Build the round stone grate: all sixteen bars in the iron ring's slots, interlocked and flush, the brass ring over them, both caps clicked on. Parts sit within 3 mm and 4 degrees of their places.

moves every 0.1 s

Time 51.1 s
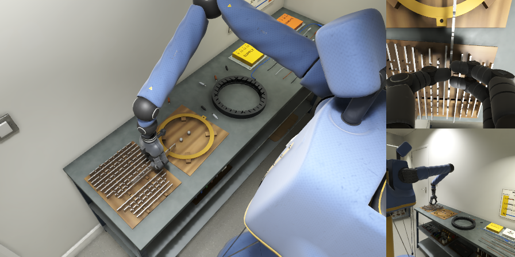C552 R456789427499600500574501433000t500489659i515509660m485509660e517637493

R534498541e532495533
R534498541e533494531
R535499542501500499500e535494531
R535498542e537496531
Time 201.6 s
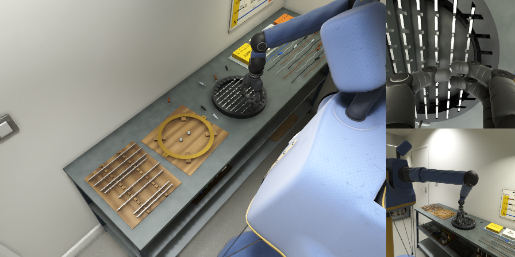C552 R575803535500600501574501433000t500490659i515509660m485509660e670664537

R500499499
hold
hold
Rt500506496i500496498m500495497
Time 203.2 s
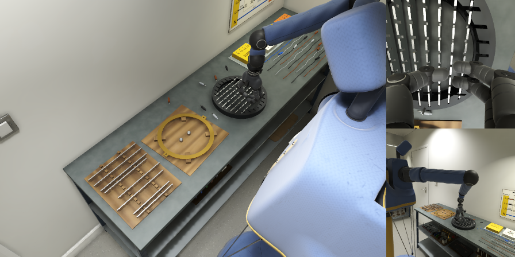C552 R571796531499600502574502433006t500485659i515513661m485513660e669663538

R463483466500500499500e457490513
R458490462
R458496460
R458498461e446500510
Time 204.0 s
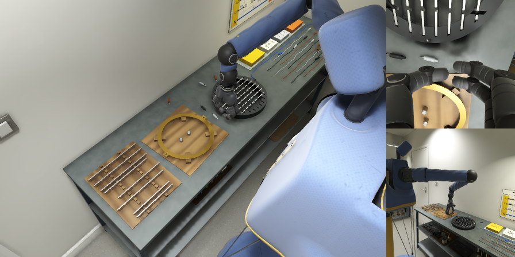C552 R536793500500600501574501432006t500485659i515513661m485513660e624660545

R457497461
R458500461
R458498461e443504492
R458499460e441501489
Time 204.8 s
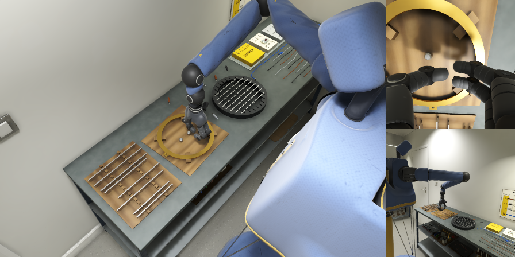C552 R500793468500600501574500432006t500485659i515513661m485513660e573663537

R458499460e447503477
R457499460
R458499461
R458499461
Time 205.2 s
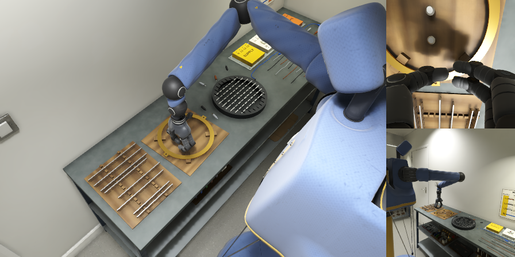C552 R482793451500600500574500432006t500485659i515513661m485513660e551665526

R458498461e453504469
R458499461
R457498461
R457499460
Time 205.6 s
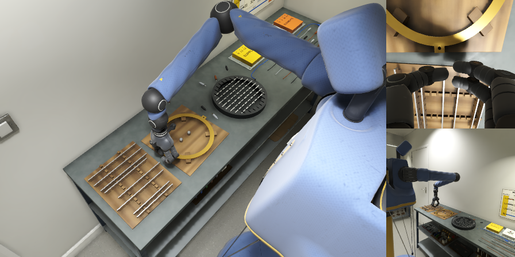C552 R464793435500600500574500432006t500485659i515513661m485513660e532666512

R457499460
R458501461e463505462
R459503462e465505461
R462506465
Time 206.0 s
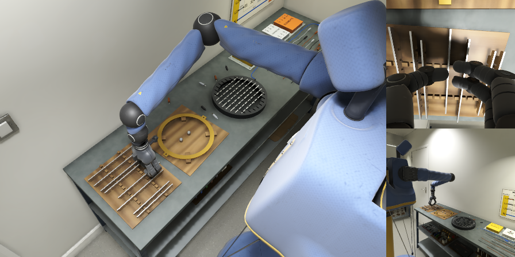C552 R446794419501600500574499432006t500485659i515513661m485513660e515668496

R472510473
R483510484
R493507493
hold
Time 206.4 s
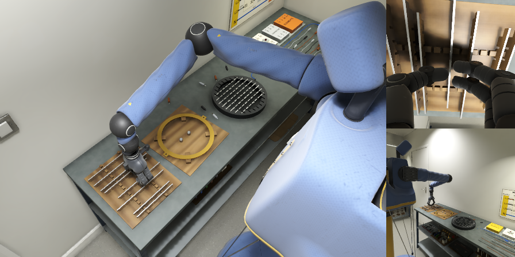C552 R440798413500600500574500432006t500485659i515513661m485513660e509672487

hold
R501499499
hold
hold
hold
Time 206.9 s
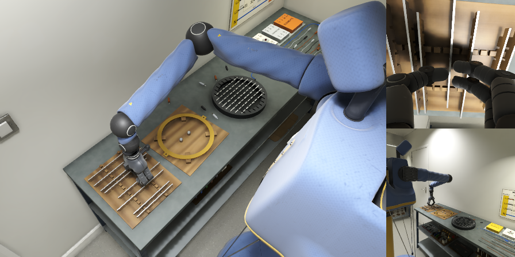C552 R440798413500600500574500432006t500485659i515513661m485513660e509672487

R500500500
hold
hold
hold
R500504499
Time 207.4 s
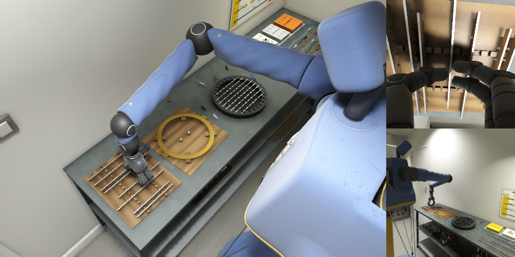C552 R440798414500600500574500432006t500485659i515513661m485513660e509672487

R500509499
R500512498
R500510498
R500508498
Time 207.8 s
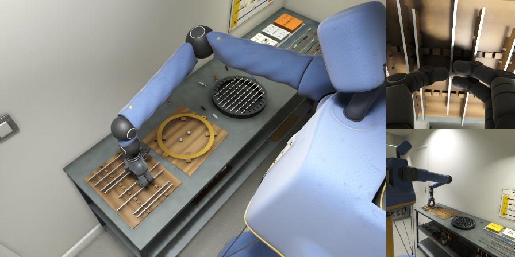C552 R440803414500600500574500433006t500485659i515513661m485513660e509675486

R500505499
R500503499
hold
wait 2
Rt500506500i500494500m500495500
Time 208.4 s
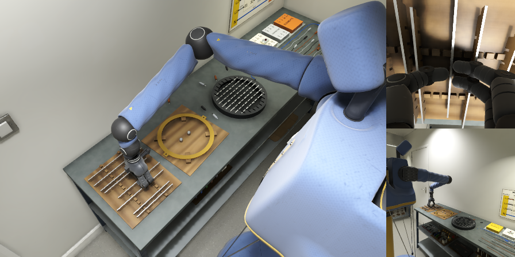C552 R440804414500600500574500432006t500485659i515513661m485513660e509677486

hold
Rm500495500
Rt500500499i500499499m500500499
Rt500501497i500498497m500499498
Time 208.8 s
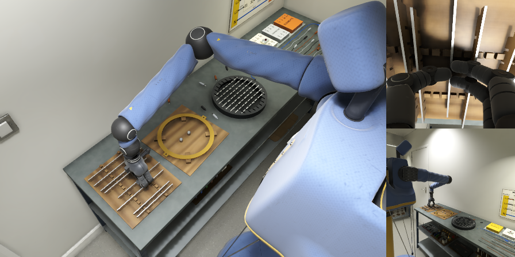C552 R440804414500600500574500432000t500490659i515510661m485510661e509677486

Rt500501498
Rt500503499i500497499m500498499
hold
Rt500504499i500496499m500497499
Rt500504498
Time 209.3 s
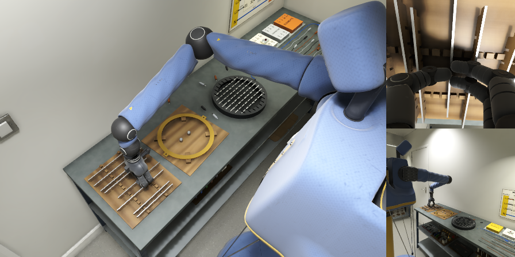C552 R440804414500600500574500432000t500490658i515509660m485509659e509677486

R501498499i500495498m500496498
R501497499t500505497
R500492499
R500485499t500506496i500495497m500495498
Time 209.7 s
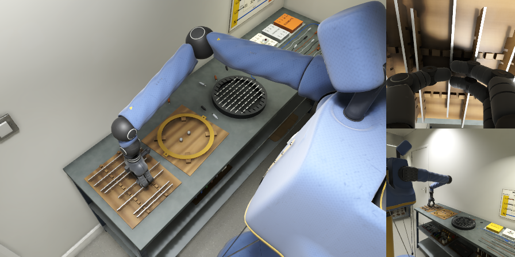C552 R440803414500600500574500432000t500489659i515509661m485509660e509676486

R500480499
R501478498t500507495i500494496m500494497
R505478502500502500500
R511478511501504500500e510482514
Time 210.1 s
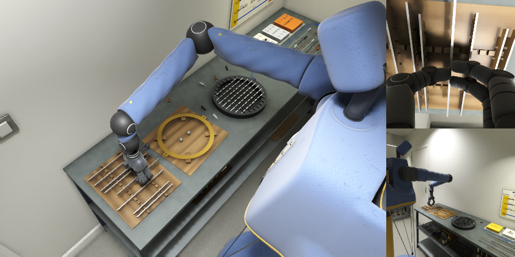C552 R440795414499600500573501432000t500489659i515509660m485509660e510671488

R521481522500507500500e514470521
R531485532500510499500e523473530
R538490539500512499500e533487538
R540496541500513499500
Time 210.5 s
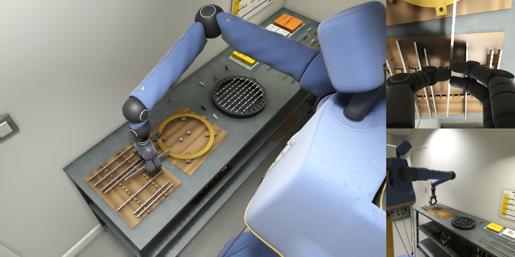C552 R452789427499600501563501423000t500489659i515509660m485509660e519661500

R540498541500513499500
R539499540500513499500e541501538
R539499540500513499500e543499536
R539499540500513499500e545499535
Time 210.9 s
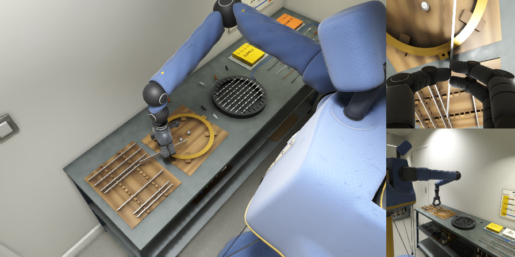C552 R468789444500600500548501412000t500489659i515509660m485509660e537661516

R539498540500513499500e547500533
R538498540500513499500e548499531
R539499540500513499500e550501529
R539498540500513499500e550501527
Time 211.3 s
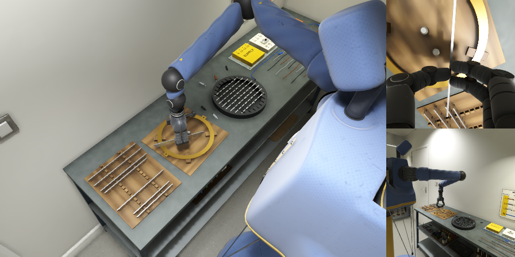C552 R484789462500600500530500405000t500489659i515509660m485509660e557661529

R539498540501513499500
R539499539501513499500
R538498540500513500500i500494497m500494496e556498520
R539498540500513500500e556497517
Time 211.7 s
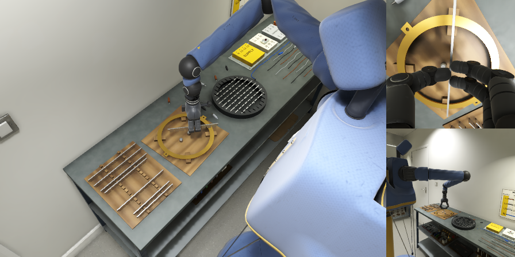C552 R501789479501600500512500401000t500489659i515509660m485509660e579660539

R539498540500513499500e556498515
R539498540500513499500e556501512
R538498540500513499500e556499510
R539499540500513499500e555500507
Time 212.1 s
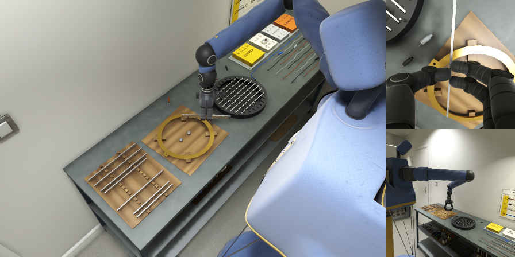C552 R517789497501600499493499400000t500489659i515509660m485509660e603660544

R538498540501513499500e557501506
R539498540501513500500e557500503
R539499540501513499500
R538498540501513499500
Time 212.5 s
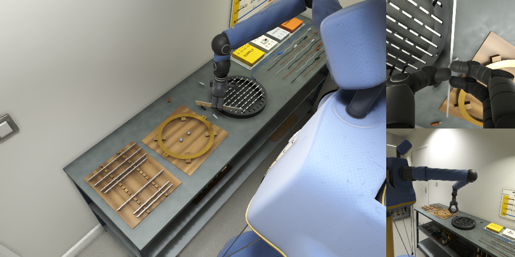C552 R533789515501600499474500403000t500489659i515509660m485509660e626659546

R538499539500513499500
R538498540500513500500
R539498540501513500500e548499493
R539498540501513500500e545498492
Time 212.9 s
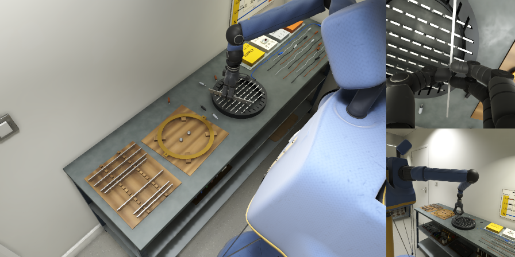C552 R550789532502600499456500410000t500489659i515509660m485509660e647660543

R538497540501513499500i500495498m500493496e542501492
R538498540500513499500e538503491
R536501539501512499500
R535504538501512499500
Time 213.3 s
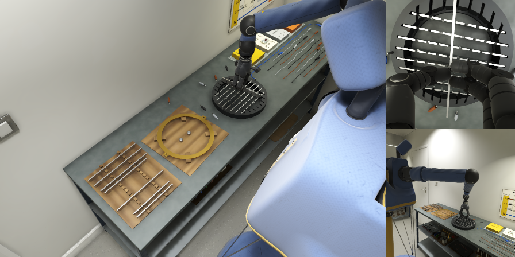C552 R566790549502600499440500420000t500489659i515509661m485509660e663661540

R528508529501509500500
R517512517501506500500
R507511506
hold
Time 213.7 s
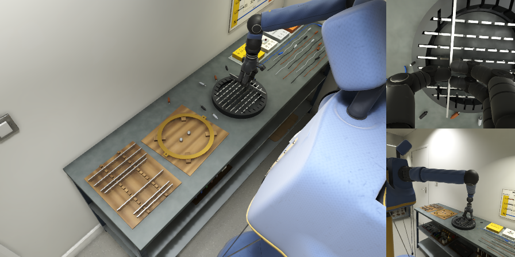C552 R574794558502600499433500426000t500489659i515509661m485509660e669663538

R500499499
hold
hold
hold
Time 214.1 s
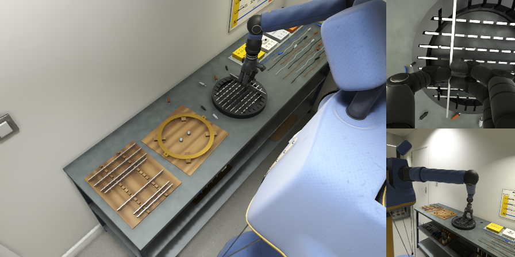C552 R574795558502600499433501426000t500489659i515509661m485509660e669663538

hold
R500497498
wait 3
R500500499499500500500
R501502499499500499500
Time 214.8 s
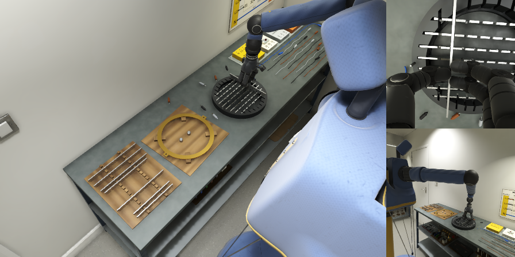C552 R574795558502600499433500426000t500489659i515509661m485509660e669663538

R501501498499500499500
hold
hold
hold
R500499498
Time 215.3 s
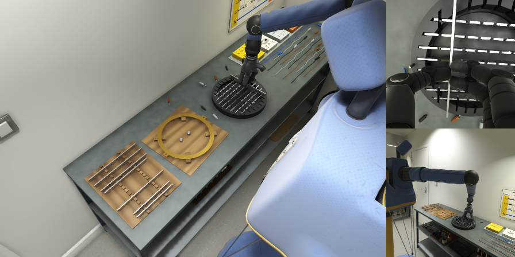C552 R574796558503600498433500426000t500489659i515509661m485509660e668663538

R500501498
R500502498
R500503499
R500502499
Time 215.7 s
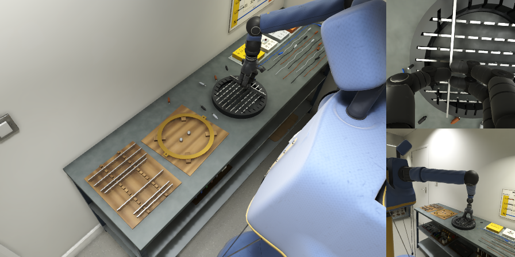C552 R574797558503600498433500426000t500489659i515509661m485509660e667664538

R499501499
R499500499501500501500
R500501499502500502500
hold
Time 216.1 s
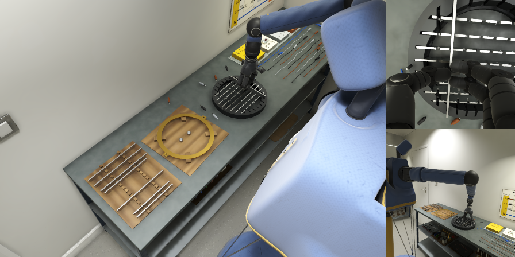C552 R574799558502600499433500426000t500489659i515509661m485509660e668664538

R501499498501500501500
hold
hold
hold
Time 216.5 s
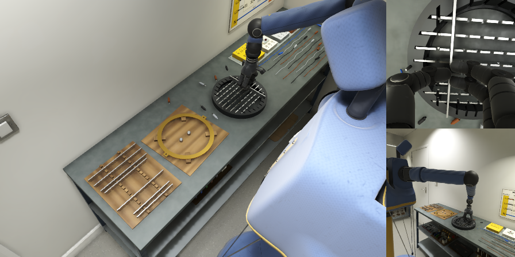C552 R574799558501600500433500426000t500489659i515509661m485509660e669665538

R500501499
R499505499
R500508498
R500508498
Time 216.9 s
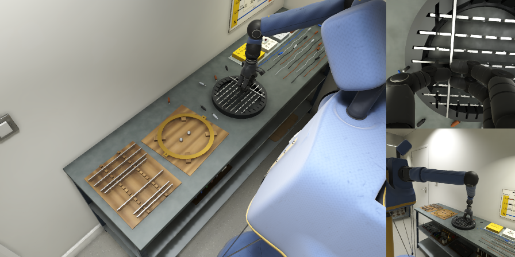C552 R574801558501600499433500426000t500489659i515509661m485509660e668665538

R500505498
R500501499
hold
R500500499
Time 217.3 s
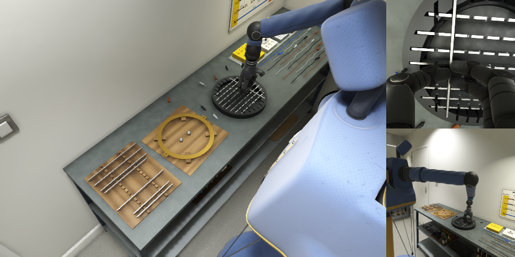C552 R574803558501600499433500426000t500489659i515509661m485509660e667666538

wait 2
Rt500504498i500498500m500496498
Rt500501500i500499500m500499500
Rt500498500i500502500m500502500
Rt500497500i500503500m500503500
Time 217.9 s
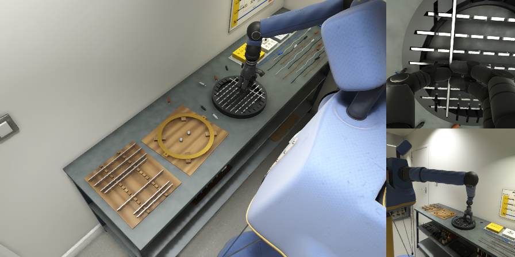C552 R574803558501600499433500426000t500489659i515508660m485508660e667666538

Rt500496499i500505500m500505500
Rt500497500
Ri500504501m500504501
Ri500503501m500503501
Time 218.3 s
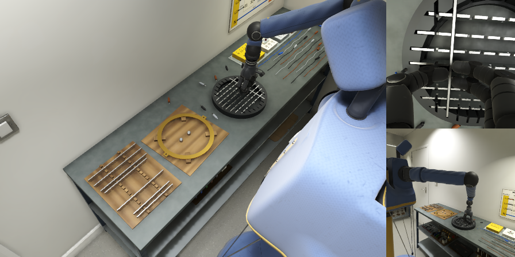C552 R574803558501600499433500426004t500485659i515512659m485512659e667666538

R500494498i500503502m500503501
R498486496i500503502
R491478490500497500500i500502501m500500501
R479474479501494500500i500500499
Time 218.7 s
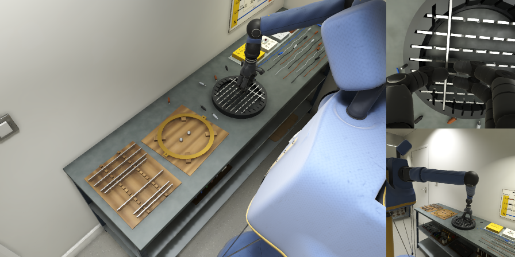C552 R571798556500600500435500424007t500485659i515515661m485514660e668665538

R468477469501491500500i500499499m500499500e477493508
R461485462501488499500e465494511
R458492461500487499500e459497512
R459497460500488500500e459501510
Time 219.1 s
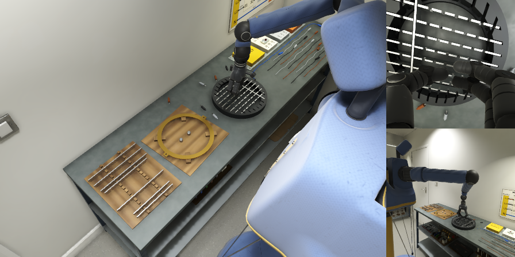C552 R555792541501600501448502414006t500485659i515514660m485514660e655662542

R459498461500488500500e457501509
R460499459500487500500e454501508
R459499460501487500500e453501507
R459498460501487501500e453501505
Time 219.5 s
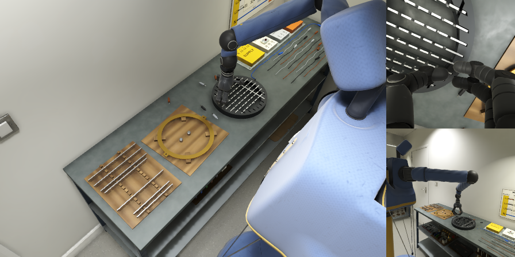C552 R538793524501600503465503406006t500485659i515514660m485514660e636662545

R458498460500488501500
R458498460500488501500
R459499460500487500500
R459499460501487500500e445502496
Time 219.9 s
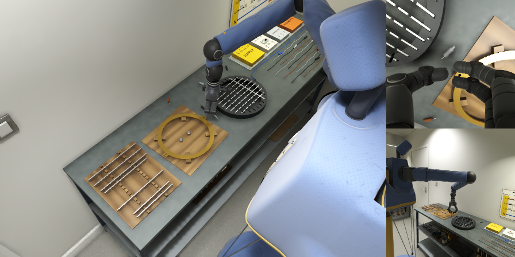C552 R520793508500600503483503402006t500485659i515514660m485514660e614663545

R458499460501488501500e446500494
R458498460501488501500e447500492
R459498460500487500500
R459498460500487500500
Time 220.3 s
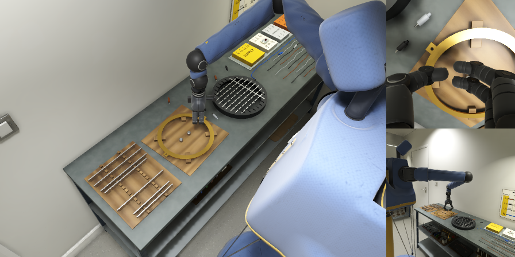C552 R503793492499600504501504400006t500485659i515514660m485514660e590663542

R458499460501487501500
R458499460501487501500e449502483
R458498460501488501500e448499480
R458498461501488500500
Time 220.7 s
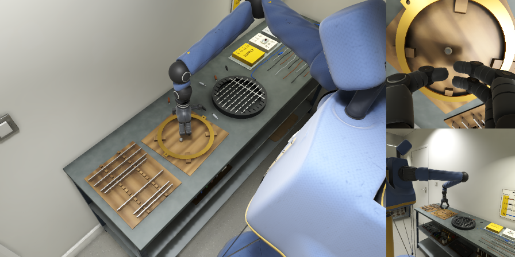C552 R485793475498600505519505402006t500485659i515514660m485514660e567664534

R458499460501487500500
R458498460500487501500
R459499460500488501500e454502472
R459499460501488501500
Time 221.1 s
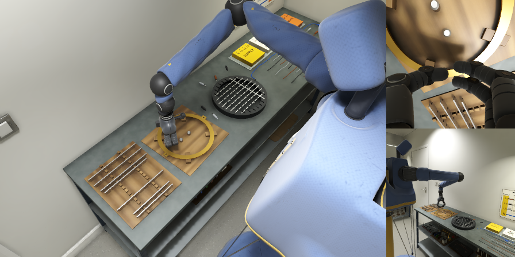C552 R467793459497600505536506407006t500485659i515514660m485514660e546665523

R458498460501487501500
R459499460501487501500
R459499460501488501500e459501465
R459499460501488501500e460500463
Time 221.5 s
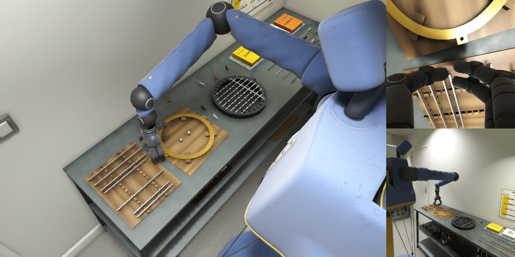C552 R450793443496600506553507415006t500485659i515514660m485514660e527665508

R458499460501487501500e463500462
R458498460500487501500
R460501461500488501500
R461504463501489501500
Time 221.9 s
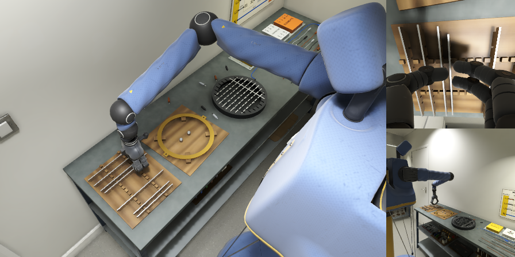C552 R433793427495600505567507426006t500485659i515514660m485514660e512665492

R468509469501490501500
R478511478501493501500
R488510489500496501500
hold
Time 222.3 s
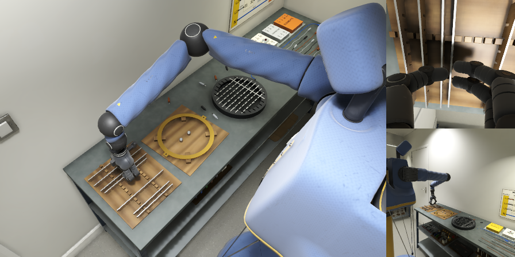C552 R424798419494600505573508433006t500485659i515514660m485514660e504669480

R500500499
hold
hold
hold
hold
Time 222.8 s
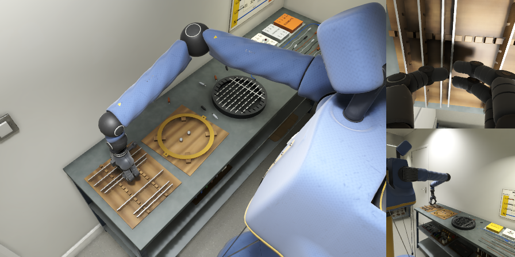C552 R424798419494600505573508433006t500485659i515514660m485514660e504669480

R501499500
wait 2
R500499499
hold
R500500499
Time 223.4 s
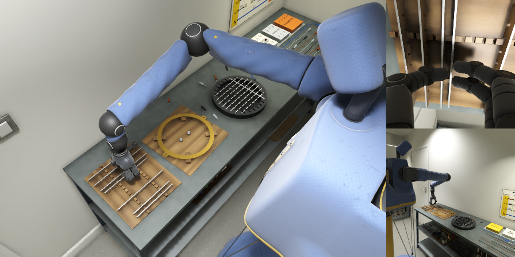C552 R424798419494600505573508433006t500485659i515514660m485514660e504669481

R500505499
R500510499e497505495
R500512499e496508494
R500510499
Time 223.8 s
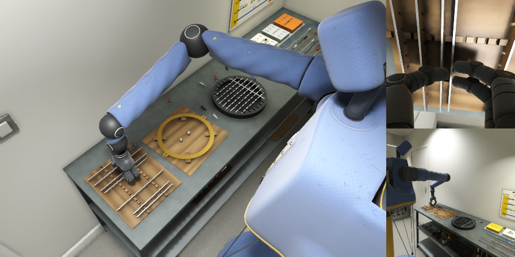C552 R424801419494600505573508433006t500485659i515514660m485514660e504670479

R501509499
R501504499
R501502499
hold
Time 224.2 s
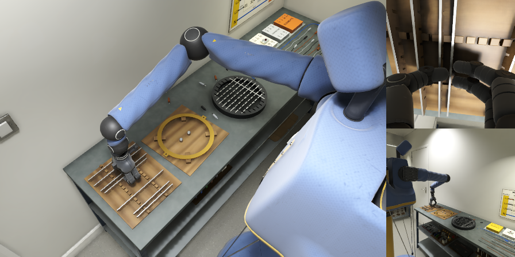C552 R424804419494600505573508433006t500485659i515514660m485514660e504672479

hold
hold
R500501499
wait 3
Rt500504501i500495500m500495500
hold
Ri500495500m500495500
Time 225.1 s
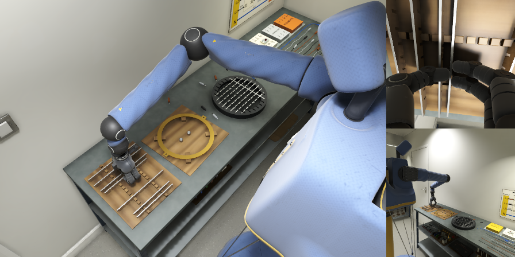C552 R424804419493600505573508433000t500489658i515511660m485511660e504672479

Ri500499500m500499500
Rt500501499i500498499m500499499
Rt500503498i500496498m500497498
Rt500506496i500494497m500495497
Ri500495497
Ri500494497m500494497
